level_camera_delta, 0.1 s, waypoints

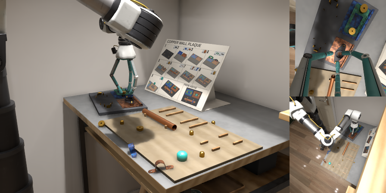R -81 334 1169, 0 100 1, 97 -1 25, 36, tips 0 -25 200, 21 12 200, -21 12 200. Base. Camera 406, 0 29 96, 100 1 0

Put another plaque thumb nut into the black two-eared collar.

R515501434499437500499t500500500i500500500m500500500 B500500500
